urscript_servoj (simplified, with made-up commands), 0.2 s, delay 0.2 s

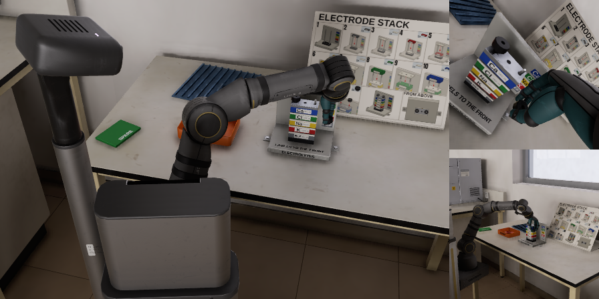R joints 18 22 -62 74 51 77 -62, 340 -379 122, 0 0 -100, 96 -29 0, 16, tips 13 24 104, 18 51 106, 3 55 105. Torso joints 290. Base. Camera -731 -79 843, 79 -2 -61, -4 -100 -1
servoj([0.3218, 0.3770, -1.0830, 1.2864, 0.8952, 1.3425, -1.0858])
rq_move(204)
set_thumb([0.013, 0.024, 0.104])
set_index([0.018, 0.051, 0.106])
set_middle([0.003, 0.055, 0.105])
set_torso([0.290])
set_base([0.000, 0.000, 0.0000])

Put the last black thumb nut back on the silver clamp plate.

servoj([0.3727, 0.4601, -1.0889, 0.9693, 0.9490, 1.5174, -0.8891])
rq_move(252)
set_thumb([0.013, 0.037, 0.100])
set_index([0.018, 0.043, 0.103])
set_middle([0.004, 0.050, 0.103])
set_base([0.000, 0.000, -0.0004])
